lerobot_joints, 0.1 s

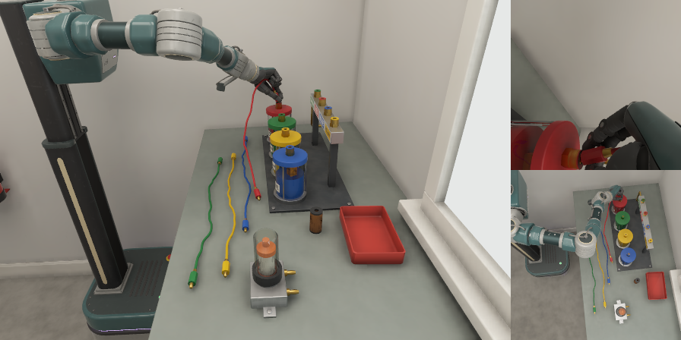R joints 91 21 -113 95 26 -34 29, 627 92 976, 65 -9 -75, 23 97 8, 2, tips 11 38 124, 25 60 127, 6 49 123, -10 43 57, -22 41 51. Torso joints 748. Base. Camera 539 -1080 1356, 0 87 -49, 100 -2 -5
{"j1.pos": 91.2, "j2.pos": 21.3, "j3.pos": -113.0, "j4.pos": 95.3, "j5.pos": 25.7, "j6.pos": -33.8, "j7.pos": 29.0, "grip.pos": 2, "thumb_x.pos": 11.5, "thumb_y.pos": 37.5, "thumb_z.pos": 123.5, "index_x.pos": 24.8, "index_y.pos": 59.5, "index_z.pos": 127.1, "middle_x.pos": 5.8, "middle_y.pos": 49.1, "middle_z.pos": 123.5, "ring_x.pos": -10.1, "ring_y.pos": 42.8, "ring_z.pos": 56.7, "little_x.pos": -22.0, "little_y.pos": 41.5, "little_z.pos": 51.2, "t1.pos": 748.5, "forward.pos": 0.0, "left.pos": 0.0, "turn_left.pos": 0.0}

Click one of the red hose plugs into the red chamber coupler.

{"j1.pos": 90.6, "j2.pos": 21.5, "j3.pos": -112.9, "j4.pos": 95.1, "j5.pos": 24.7, "j6.pos": -33.8, "j7.pos": 29.1, "grip.pos": 20, "thumb_x.pos": 15.5, "thumb_y.pos": 28.8, "thumb_z.pos": 124.5, "index_x.pos": 24.3, "index_y.pos": 65.0, "index_z.pos": 126.0, "middle_x.pos": 6.8, "middle_y.pos": 64.3, "middle_z.pos": 125.4, "ring_x.pos": -10.1, "ring_y.pos": 39.7, "ring_z.pos": 63.8, "little_x.pos": -21.2, "little_y.pos": 39.6, "little_z.pos": 58.8, "t1.pos": 748.3, "forward.pos": 0.2, "left.pos": -0.1, "turn_left.pos": 0.0}
